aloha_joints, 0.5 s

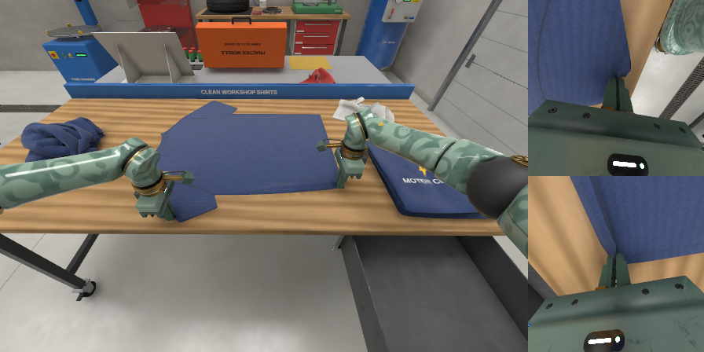R joints 85 26 -89 54 -125 94 -91, 618 -245 835, -1 0 -100, 100 1 -1, 4. L joints 85 50 -95 98 -128 89 -66, 496 265 834, 2 -1 -100, -100 0 -2, 2. Torso joints 296. Base. Head 0 46. Camera 162 0 1333, 70 0 -72, 0 -100 0
[1.482, 0.866, -1.657, 1.707, -2.239, 1.561, -1.154, 0.02, 1.480, 0.457, -1.551, 0.940, -2.184, 1.649, -1.583, 0.04, 0.296, 0.000, 0.000, 0.000, 0.000, 0.799]

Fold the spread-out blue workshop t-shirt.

[1.519, 0.916, -1.656, 1.804, -2.242, 1.607, -1.133, 0.01, 1.500, 0.525, -1.564, 1.086, -2.199, 1.685, -1.519, 0.02, 0.296, 0.000, 0.000, 0.000, 0.000, 0.799]
